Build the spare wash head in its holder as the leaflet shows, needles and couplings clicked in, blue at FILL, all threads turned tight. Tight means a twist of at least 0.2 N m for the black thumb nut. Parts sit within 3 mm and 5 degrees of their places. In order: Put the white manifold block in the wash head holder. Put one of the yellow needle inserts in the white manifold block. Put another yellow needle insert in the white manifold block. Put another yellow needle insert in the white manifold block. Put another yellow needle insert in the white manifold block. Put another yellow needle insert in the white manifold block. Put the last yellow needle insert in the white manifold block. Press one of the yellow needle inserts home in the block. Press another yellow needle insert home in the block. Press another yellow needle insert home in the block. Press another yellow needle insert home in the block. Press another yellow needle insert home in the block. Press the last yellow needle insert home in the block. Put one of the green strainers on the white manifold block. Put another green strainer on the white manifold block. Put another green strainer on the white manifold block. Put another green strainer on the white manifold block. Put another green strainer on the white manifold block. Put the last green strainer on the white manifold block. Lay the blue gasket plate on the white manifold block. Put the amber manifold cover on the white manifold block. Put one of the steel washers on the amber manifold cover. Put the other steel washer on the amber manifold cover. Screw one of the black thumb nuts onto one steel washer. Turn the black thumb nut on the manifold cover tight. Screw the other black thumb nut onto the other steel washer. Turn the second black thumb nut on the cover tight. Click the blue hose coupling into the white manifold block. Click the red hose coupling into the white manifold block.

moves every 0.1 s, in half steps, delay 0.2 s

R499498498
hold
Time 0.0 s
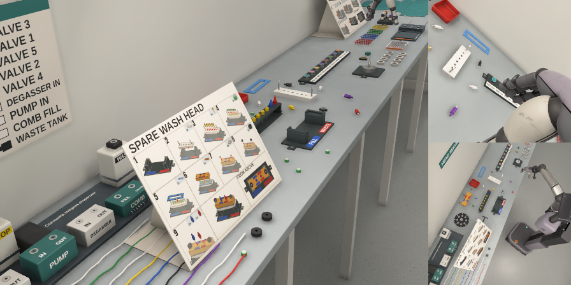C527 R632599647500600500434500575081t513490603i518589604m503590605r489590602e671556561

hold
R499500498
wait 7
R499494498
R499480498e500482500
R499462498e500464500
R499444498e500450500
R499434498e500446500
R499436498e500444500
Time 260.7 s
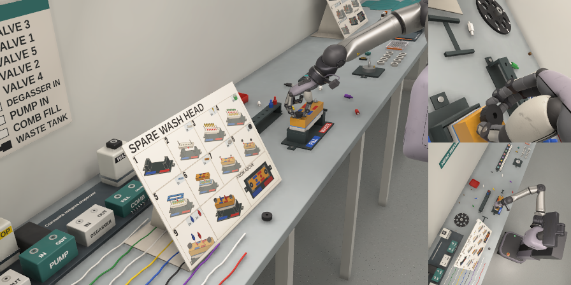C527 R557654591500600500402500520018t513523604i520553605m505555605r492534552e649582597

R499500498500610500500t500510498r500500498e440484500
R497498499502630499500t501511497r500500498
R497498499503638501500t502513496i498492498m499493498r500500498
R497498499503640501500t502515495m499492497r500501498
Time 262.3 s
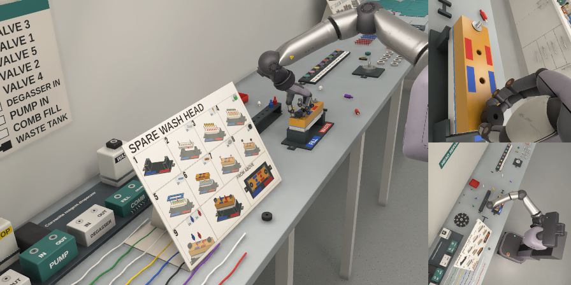C527 R557654592499600500600501506017t511524604i520552605m505555605r492536547e602584587

R499498498500638500500
R499498498500638500500e553522535
R499498498500640500500
R500500500500640500500
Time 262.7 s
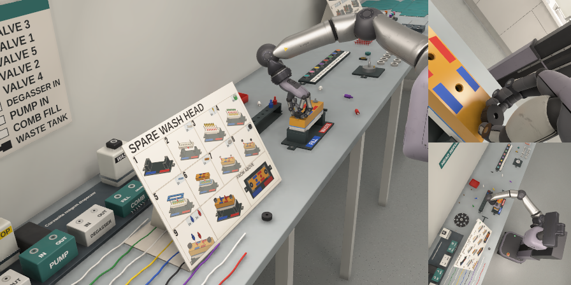C527 R557654592500600500575500434018t512524604i520553605m505555605r492536547e605588591

R500500500500640500500
R500500500498640501500
R500498500499638503500t504515496r500501500
R499498498499620503500
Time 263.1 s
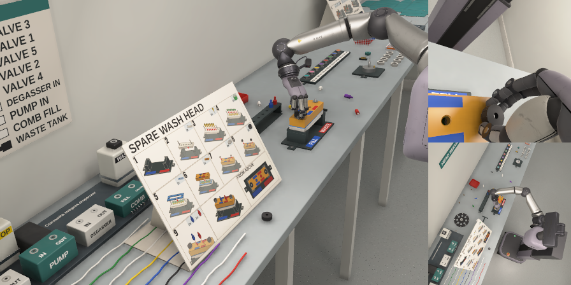C527 R557654592501600501507501400017t511524603i520553605m505555605r492536547e620588597

R499498498499596503500
R497500499499562503500
R497500499501532502500
hold
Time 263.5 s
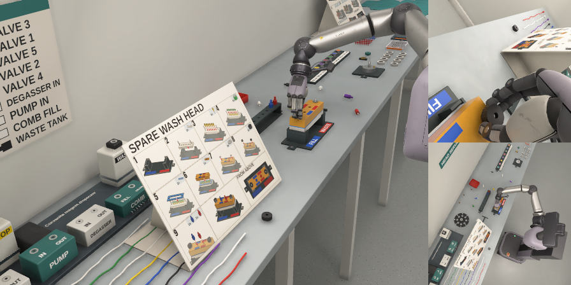C527 R557654592500600499451500413017t511525604i520553605m505556605r492536547e634587599

hold
hold
hold
Rt503507498i499496499m500495499
Rt501500500i500499500m500499500
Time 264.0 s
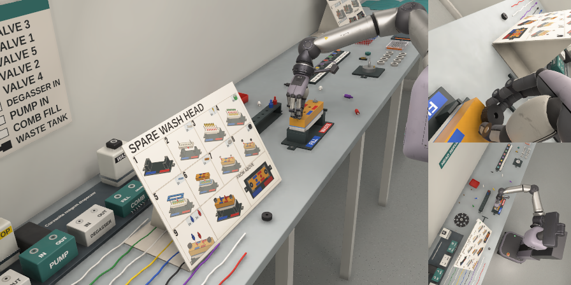C527 R557654592500600499446499416018t511524604i520553605m506556605r492536547e635587599

Rt500498500i500502500m500501500
Rt500497500i500503500m500503500
Rt500497500i500504500m500504500
Rt500495500i500508499m500506499r500499502
Rt501496500i499508499m500503499r500498505
R501498497i499505500m500502500r500498506
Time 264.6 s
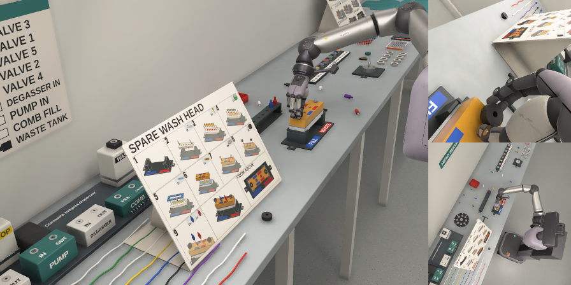C527 R557654592500600500446500416025t511521604i521557606m506560605r492536547e635587599

Rt501498500i499501500r500499505
Rr500499504
R499498498500488500500t501499501i500499500
R499498498500466500500m499500500
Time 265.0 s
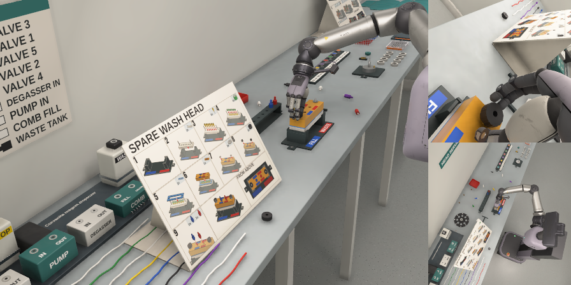C527 R557654592500600500446500416033t512517604i520563605m506563605r492534553e635587599

R499500498502436499500
R499500498502404499500
R499500498500380500500
R497498497500368500500
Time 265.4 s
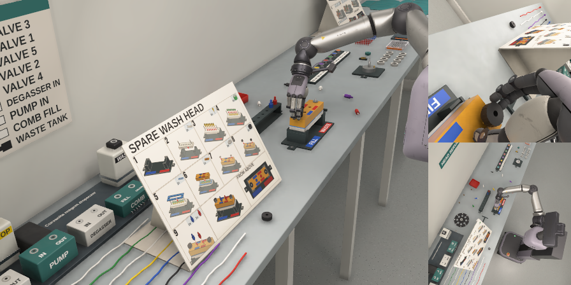C527 R557654592500600500460500408034t512516605i520563605m505563605r492533555e632587599

R497498497500362500500
R499498496499362498500
R499498496499362498500
R499498496499362498500
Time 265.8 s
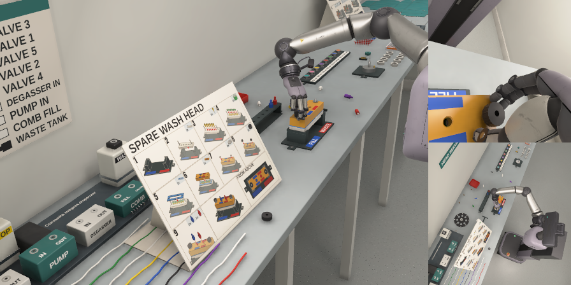C527 R557654592499600501537501407034t513516605i520562605m505563605r492533555e611589594

R499498496499362498500
R499496496500360500500e467468470
R499496496500360500500
R500496496500360500500e496452480
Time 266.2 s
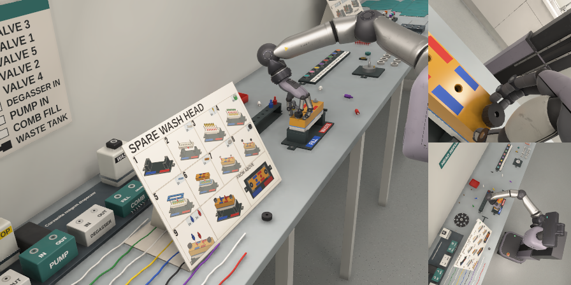C527 R556654592500600500587500451034t513516605i520562605m505563605r492533555e603589590

R500498496501362497500
R500498496502362499500
R500498496500362500500
R500498496500362500500
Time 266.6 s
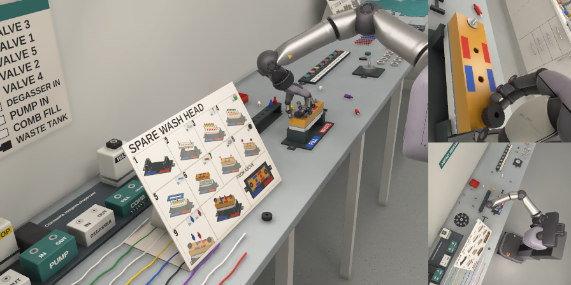C527 R556654592499600500596500527034t513516605i520562605m505563605r492533555e602582586

R502498495500362500500
R502498495502360499500
R502498495502360499500
R500498496502360499500
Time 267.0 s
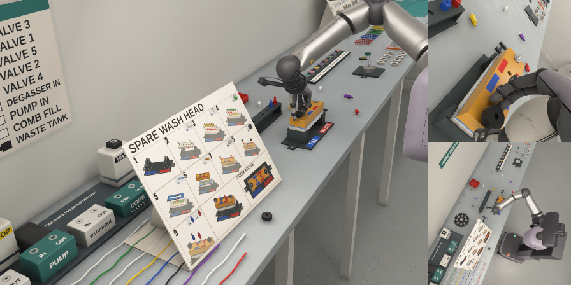C527 R556654592500600500541501591034t513516605i520562605m505563605r492533555e613575589

R500496494500372500500
R500496494500394500500
R500498496503424501500e573522521
R500498496503456501500
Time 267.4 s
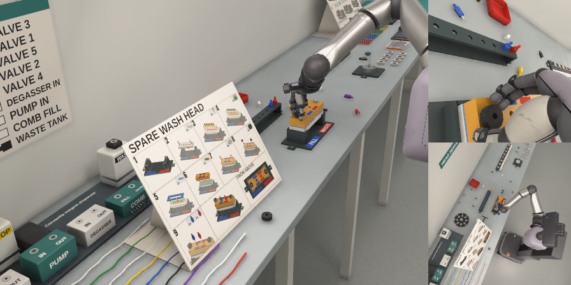C527 R557654592500600499467501594034t513516605i520562605m505563605r492533555e629575594

hold
R499498498
hold
hold
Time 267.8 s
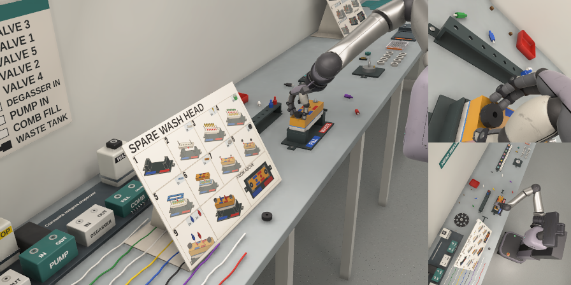C527 R557654591500600500444500583034t513516605i520562605m505563605r492533555e635577595

R501498497499454498500
R501500497499410498500
R504498499500380500500
R504498499501376502500
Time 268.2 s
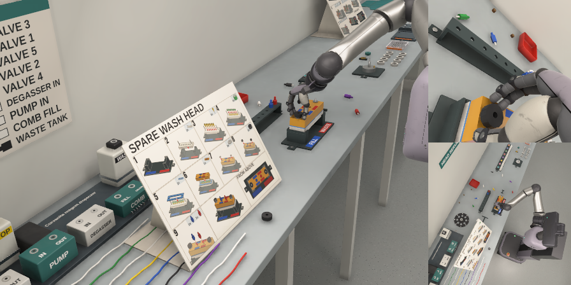C527 R557654591501600500434500575034t513516605i520562605m505563605r492533555e639578596

R501498497501398504500e539498495
R497496499501426504500
R496496501501448504500
R496498500501460502500e509516505
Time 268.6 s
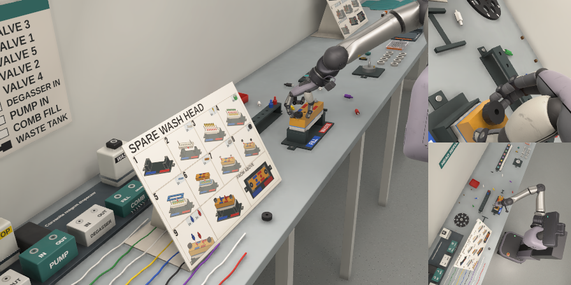C527 R558654591501600499404501527034t513516605i520562605m505563605r492533555e648581596

R499500496503464501500t500502500m500499500e522562517
R503498501t500506500i500491500m500491500e529580519
R506498504502486499500i500490500m500490500e525568514
Rt500506500i500495500m500495500
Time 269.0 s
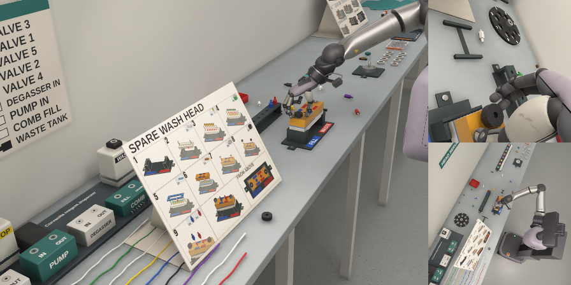C527 R557654591500600500400500498032t513517605i520562605m505562605r492533555e651587598

R503498501502498499500t500505500i500500499m500501500
Rt500504499i499496499m500497499
Rt501510496i499492498m500493497r500500498
Rt502516494i499489497m500490496
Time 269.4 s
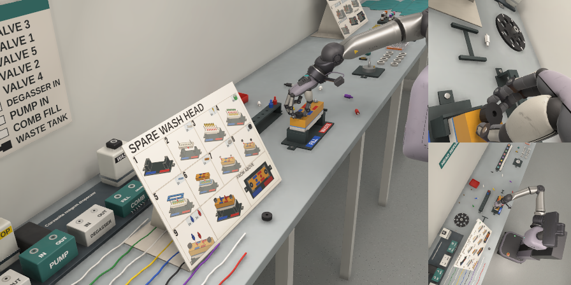C527 R557654592500600501400500494021t513523605i520557606m505557606r492533555e652591598

Ri498488497m500490496r500500497
R499498496500506500500t501516495i498488497
R499498496498520501500r500500498
R499498496498532501500r500500498
R499498496500540500500r500500498
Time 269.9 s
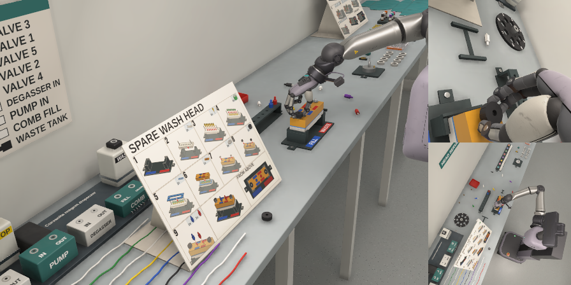C527 R557654592500600501400500495018t513525604i520556605m505555605r492534552e652591598

R499498496500544500500
R499498498500546500500t505517494i498490497r500500498
R499498498500548500500
R499498498500548500500
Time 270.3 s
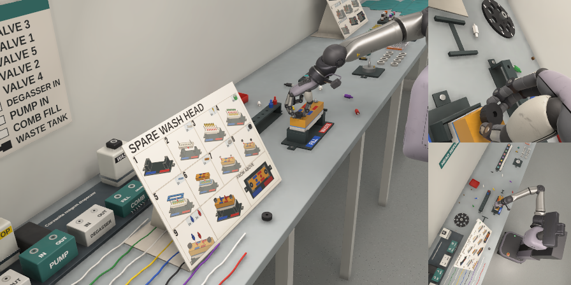C527 R557654591500600500402500518017t509525604i520555605m505555605r492534550e651589598

R499498498500548500500t507517494r500501499
R499498498500548500500
R499498498500548500500
R499498498501546502500t508517495r500501499
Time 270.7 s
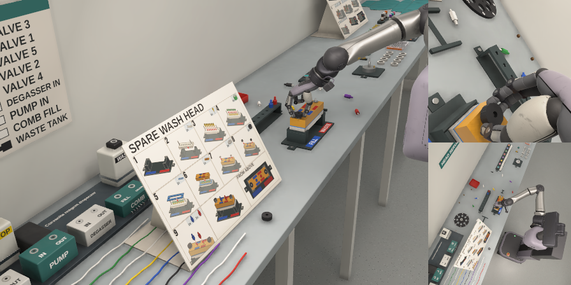C527 R557654591500600500410500543017t509525604i520554605m505555605r492534548e648587598

R499498498501546502500
R499498498500548500500t509517494
R499498498500548500500
R499498498500548500500t510517494r499501499
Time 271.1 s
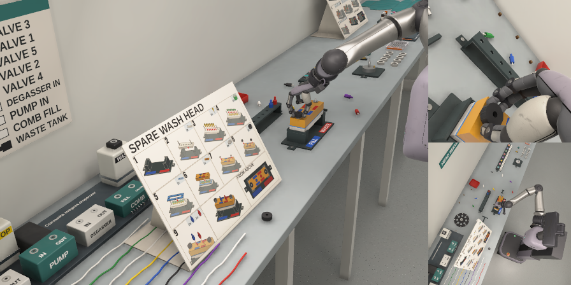C527 R557654591500600500423500564017t509525604i520554605m505555605r492535548e643585598

R499498498500538500500
R501498497500524500500
hold
Rt512517494
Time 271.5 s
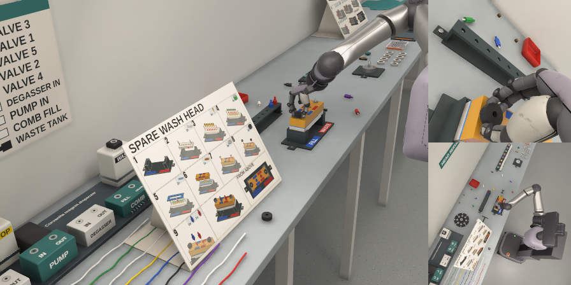C527 R557654591500600500441500581017t509525604i520554605m505555605r491536547e637582597

hold
hold
hold
R499498498500500500500
